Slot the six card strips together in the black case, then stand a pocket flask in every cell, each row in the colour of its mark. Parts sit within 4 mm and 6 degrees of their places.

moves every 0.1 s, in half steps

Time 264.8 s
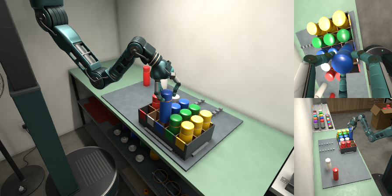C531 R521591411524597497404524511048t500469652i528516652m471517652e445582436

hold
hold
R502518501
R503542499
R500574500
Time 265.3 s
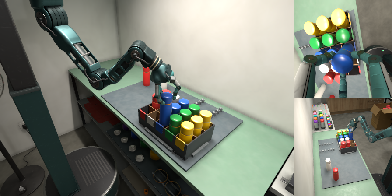C531 R521596410524597497404524511048t500469652i528516652m471517652e443583437

R500592500
R500592500
R500576500500500500500
R500550500
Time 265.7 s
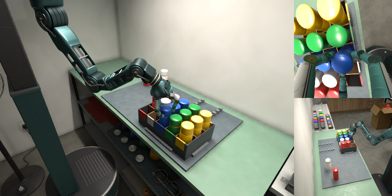C531 R521614410523597497403523511048t500469652i528516652m471517652e437589440

R499530502t500513496i482491494
R499512502i482491494
Ri482491494
Ri482491493
Ri482491493
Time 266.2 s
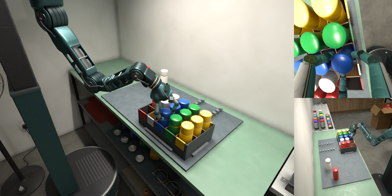C531 R521617411524597497404524511048t500468652i528516652m471517652e435590441

Ri482491493
Ri482491493
R500502500t500507498i491495497m509494497
Rt500499500i499500500m501500500
Ri501500500m499500500
Rt500499500i501501500m499501500
Rt500498500i502501500m498501500
Rt500498500i502501500m498501500
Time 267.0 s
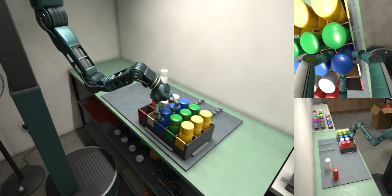C531 R521617411523597497403524511054t500465652i531518652m469518652e435590441

R500498500t500491500i507504500m493504500
R500496500t500489500i509505500m491505500
R500484500m493504500
R500466500
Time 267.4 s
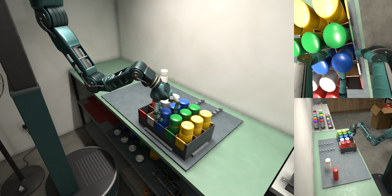C531 R521615411524597497404524511073t500455652i539522652m461523652e436590441

R501438512500498500500
R501414534500494500500
R506412567500488500500
R509440602500480500500
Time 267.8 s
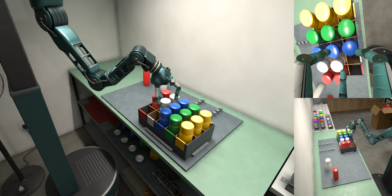C531 R522599420524597498403524506075t500454652i539523652m460523652e441586441

R512468628500474500500
R512490637502474501500
R512498637502474501500
R511500638502472501500
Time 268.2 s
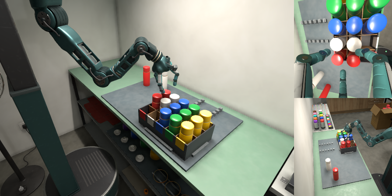C531 R525597448524597503404524487075t500454652i539523652m460523652e443587451

R511500638501472498500
R513500639501472498500
R514500638501472498500
R514498638501472498500
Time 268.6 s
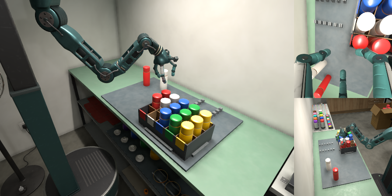C531 R527597476524597508408525468075t500454652i539523652m460523652e445586462

R512500637503474499500
R512500637502474501500
R514500638501472498500
R513500639501472498500
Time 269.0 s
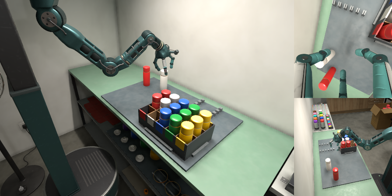C531 R530597505522597512416525452075t500454652i539523652m460523652e448582474

R512500637501474498500
R511498638503474499500
R510506627503474499500
R509518606501478498500
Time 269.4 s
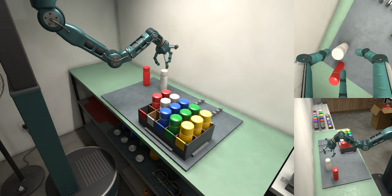C531 R532598532519597516426525437075t500454652i539523652m460523652e452574486

R507532572501486498500
R505542536
R502538510503498499500
R501522498
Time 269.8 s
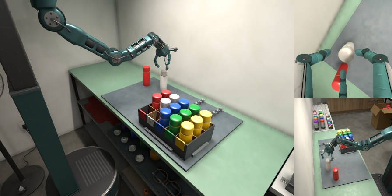C531 R533605539519597518430526434075t500454652i539523652m460523652e452572490

hold
R501500498500500500500
R500500500
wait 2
R498524499t500505500i496498500m504498500
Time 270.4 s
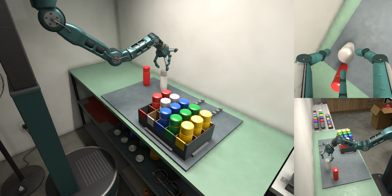C531 R533605539519597518430526434075t500454652i539523652m460523652e452573490

R498548499
R498562499t500505500i496497500m504498500
R500554500t500505500i496497500m504498500
R498536499t500505500i496497500m504498500
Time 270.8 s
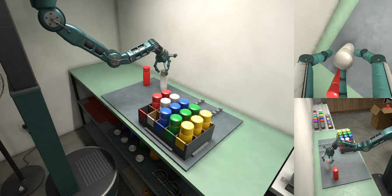C531 R533616539519597518430526434064t500460652i535520653m464521652e451575489

Rt500505500i496497500m504498500
R500500500t500505500i496497500m504497500
Rt500505500i496497500m504497500
Rt500505500i496497500m504498500
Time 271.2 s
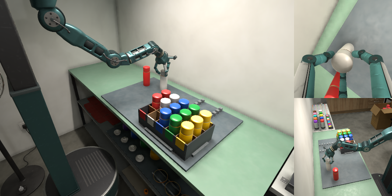C531 R533617539519597518430526434052t500466653i530517653m470518652e450576489

Rt500499500i499500500m504498500
Rt500503499i496498499m503498499
Rt500509497i489494496m510494496
Rt500515495i483490493m516491493
Rt500515495i481489492m518490493
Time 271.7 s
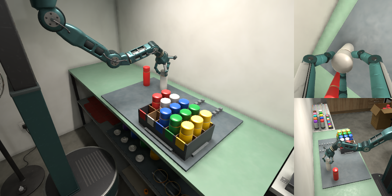C531 R533618539519597518430526434049t500468652i529517652m471516652e450576489

hold
hold
R500496500
R500486500e500486500
R500468500e500470500
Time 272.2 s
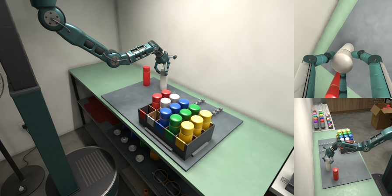C531 R533616539519597518430526434049t500468652i529517652m472516652e450575489

R500452500e500456500
R498444499e502452501
R500442500e502452501
R500448500e502456501
